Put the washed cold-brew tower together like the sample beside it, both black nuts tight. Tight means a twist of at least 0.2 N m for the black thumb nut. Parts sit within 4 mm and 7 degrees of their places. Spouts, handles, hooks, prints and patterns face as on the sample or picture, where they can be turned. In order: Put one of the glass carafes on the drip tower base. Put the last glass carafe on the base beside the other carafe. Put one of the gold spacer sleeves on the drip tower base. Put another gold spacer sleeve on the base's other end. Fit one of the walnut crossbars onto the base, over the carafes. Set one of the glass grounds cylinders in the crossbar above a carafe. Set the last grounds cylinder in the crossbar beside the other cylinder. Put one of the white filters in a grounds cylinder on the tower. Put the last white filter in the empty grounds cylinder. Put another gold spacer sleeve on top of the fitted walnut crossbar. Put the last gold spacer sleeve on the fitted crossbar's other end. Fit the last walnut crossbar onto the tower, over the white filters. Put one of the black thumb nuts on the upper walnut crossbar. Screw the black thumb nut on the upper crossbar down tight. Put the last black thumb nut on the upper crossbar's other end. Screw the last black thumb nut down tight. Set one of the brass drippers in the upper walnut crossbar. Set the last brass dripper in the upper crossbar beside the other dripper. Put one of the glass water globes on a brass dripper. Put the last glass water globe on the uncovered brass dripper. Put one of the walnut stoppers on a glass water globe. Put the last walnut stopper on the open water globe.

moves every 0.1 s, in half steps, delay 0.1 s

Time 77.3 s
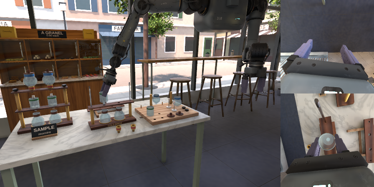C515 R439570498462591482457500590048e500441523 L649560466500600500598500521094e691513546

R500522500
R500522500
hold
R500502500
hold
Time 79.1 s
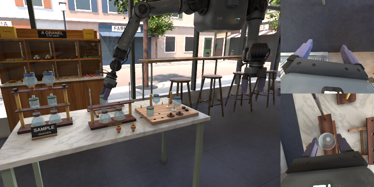C515 R439571498462591482457500590063e500439523 L649560466500600500598500521094e691513546

R512422498501500498500
R541440498503500495500
R570466495505500490500e502440512
R592496495507500488500
R603514494506500486500
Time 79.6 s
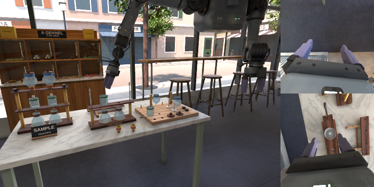C515 R450556497466593484457500590067e500421525 L649560466500600500598500521094e691513546

R606526493506500486500
R605532493506500486500
R604536499508500485500
R606536505508500485500
R603536515508500485500
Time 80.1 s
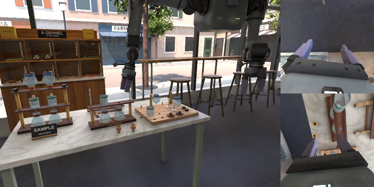C515 R479564496479597490457500590067e500424524 L649560466500600500598500521094e691513546

R600536526508500485500
R593534543508500485500
R588536555507500483500
R575538567506500486500
R562544573507500488500
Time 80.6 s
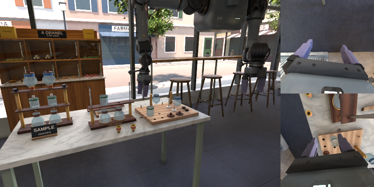C515 R505574506493600497456500590067e499431523 L649560466500600500598500521094e691513546

R544562562505500490500
R527576540502500493500
R515566521
R506546505
R499524498
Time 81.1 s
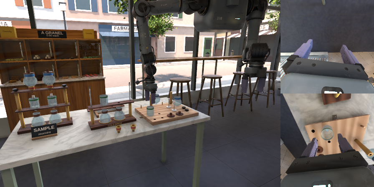C515 R514590518500600500456500590067e501447522 L649560467500600500598500521094e691513546

hold
hold
hold
hold
R500520500
R500542500
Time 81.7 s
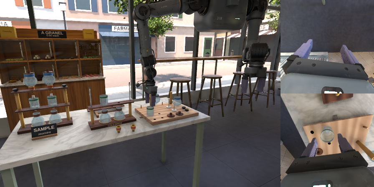C515 R514593518500600500456500590067e501449522 L649560466500600500598500521094e691513546

R502546499
R500538500500500500476
R498522499
R500510500
hold
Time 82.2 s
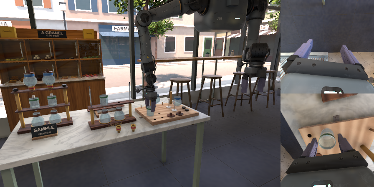C515 R514602518500600500456500590067e504457522 L649560466500600500598500521094e691513546

hold
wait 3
R500498500500500500492
hold
hold
hold
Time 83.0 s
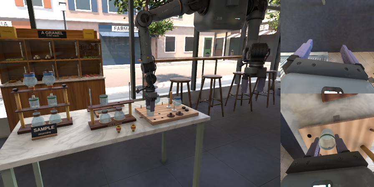C515 R514602518500600500456500590050e503457522 L649560466500600500598500521094e691513546

R500478500
R499456498
R494448495
R490450488500504500500
R474452464500508500500
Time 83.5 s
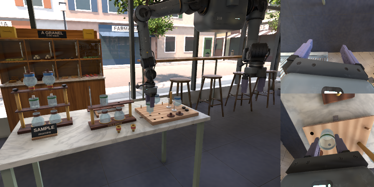C515 R513592516500600500458500591050e501447522 L649560466500600500598500521094e691513546

R457454436502512499500
R444456419502516499500
R441458416500516500500
R439460418500518500500
R434458422500520500500
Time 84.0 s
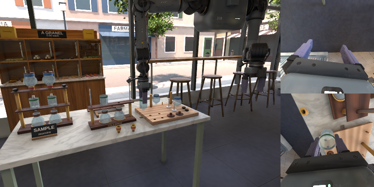C515 R500581498500600500469500595050e500440521 L649560466500600500598500521094e691513546

R423456440500522500500
R412454466500524500500
R408454505498526501500
R411458538498526501500
R419466564500522500500
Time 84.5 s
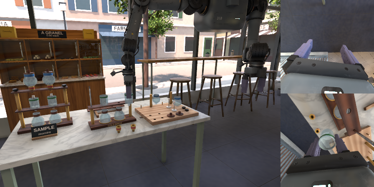C515 R477569490500600500492500600050e500434521 L649560466500600500598500521094e691513546

R429474576500518500500
R444488571500516500500
R459502558501512502500
R480522536501506502500
R492532515500502500500
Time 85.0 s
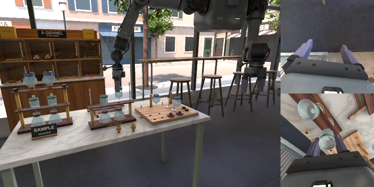C515 R461566508500600500507500600050e499430523 L649560466500600500598500521094e691513546

R499524502
hold
hold
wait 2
R500500500
hold
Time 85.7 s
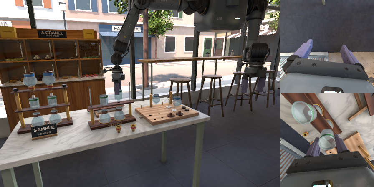C515 R461569508500600500507500600050e499433523 L649560466500600500598500521094e691513546

hold
R501502502
R502506501
R502514501
R500522500
R500524500
R500520500
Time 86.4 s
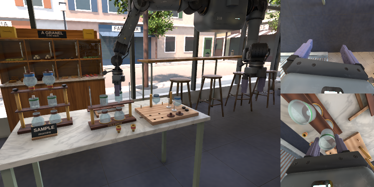C515 R461573509500600500507500600050e500438523 L649560466500600500598500521094e691513546

R500512500
hold
hold
R500500500500500500514
hold
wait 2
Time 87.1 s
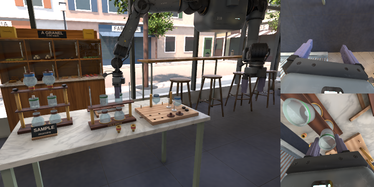C515 R461575509500600500507500600050e500439523 L649560466500600500598500521094e691513546

hold
hold
hold
hold
R500476500
R499450498500500500467
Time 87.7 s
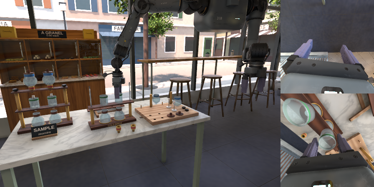C515 R462574509500600500507500600064e500437523 L649560466500600500598500521094e691513546

R497440497
R504448493
R517466468
R532484440e500488506
R545500428
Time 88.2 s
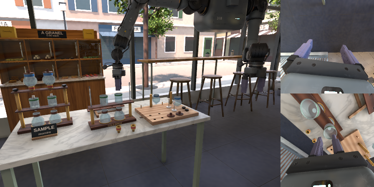C515 R465562502500600500507500600031e499426524 L649560466500600500598500521094e691513546

R555510433
R572518463
R589520491
R598522518
R597522535
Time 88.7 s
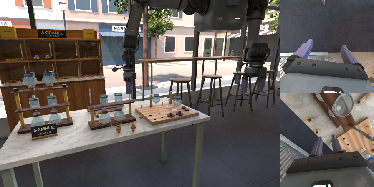C515 R486566494500600500507500600031e499428523 L649560466500600500598500521094e691513546

R592520547
R592518554
R589518559
R589520559
R589520559
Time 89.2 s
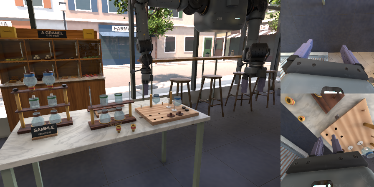C515 R511572508500600500507500600031e499429523 L649560466500600500598500521094e691513546

R588518557
R589518559
R589518559
R588520557
R587520557
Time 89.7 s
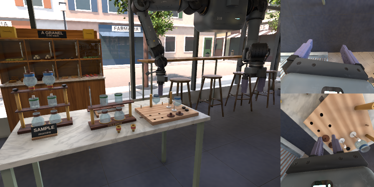C515 R534576523500600500507500600031e499436523 L649560466500600500598500521094e691513546

R587518559
R587518557
R578526549
R560534538
R534538523
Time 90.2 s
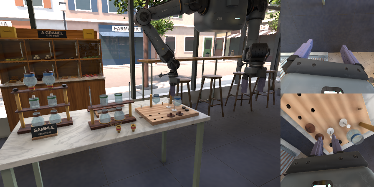C515 R558584538500600500507500600031e503458524 L649560466500600500598500521094e691513546

R513536509
R502522501
hold
R500500500
hold
hold
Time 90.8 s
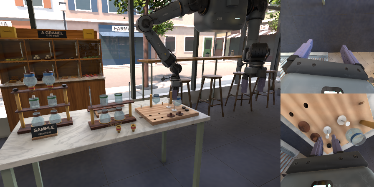C515 R560589539500600500507500600031e505463525 L649560466500600500598500521094e691513546

R500516500
R500532500
R502536499e513526494
R500528500500500500478
R499516498
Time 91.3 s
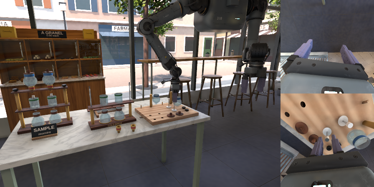C515 R560595539500600500507500600031e507467524 L649560466500600500598500521094e691513546

R499508502
hold
R500500500
hold
hold
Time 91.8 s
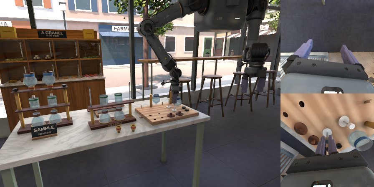C515 R560597539500600500507500600012e508469524 L649560466500600500598500521094e691513546

hold
R499500498500502500495
hold
R500500500500500500504
hold
R500488500
R500466500
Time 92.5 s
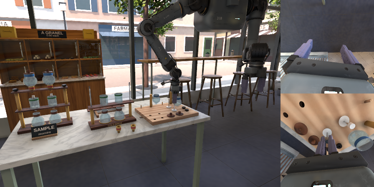C515 R560596539500600500508500600012e507468524 L649560466500600500598500521094e691513546

R498452499
R493450496
R474452485500506500500
R446454468500514500500
R425456454500520500500
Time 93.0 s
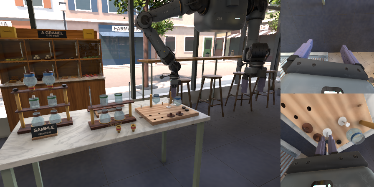C515 R553582536500600500513500599012e502454523 L649560466500600500598500521094e691513546

R415456449500522500500
R412460445500522500500
R412462445500522500500
R412462445500522500500
R412464445500522500500
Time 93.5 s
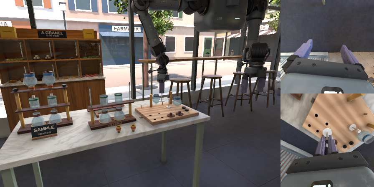C515 R530571521500600500534500594012e499431523 L649560466500600500598500521094e691513546

R410464446500524500500
R410462446500524500500
R411462448500522500500
R411464450500522500500
R408464453500522500500e501476516
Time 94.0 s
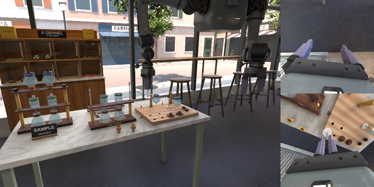C515 R507562508500600500552500586012e500419524 L649560466500600500598500521094e691513546

R405462456500524500500e502482512
R403462463500524500500
R401464470501524502500
R399464477501524502500
R399462483500524500500
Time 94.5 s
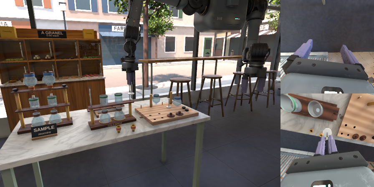C515 R477551497500600501571500570012e500414527 L649560466500600500598500521094e691514546

R396462488498522501500
R396464494499522502500
R398470502501524502500
R400478510500524500500
R414502512500520500500
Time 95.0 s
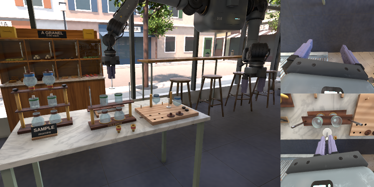C515 R449542497500600500585500552012e500419526 L649560466500600500598500521094e691514546

R437534507501516502500
R465554502501512502500
R486552502
R496536501499504502500
hold
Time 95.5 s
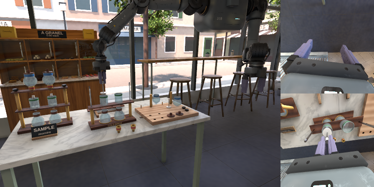C515 R440552498500600500590500543012e499435522 L649560466500600500598500521094e691514546

R500504500500500500500
R500500500
hold
hold
R500502500
R502506499
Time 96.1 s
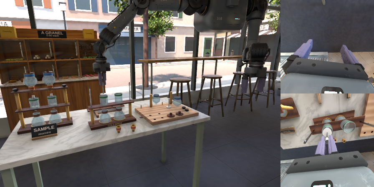C515 R440553498500600500590500543012e500435522 L649560466500600500598500521094e691514546

R502514501
R501522502
R500532500
R501542498
R502548499
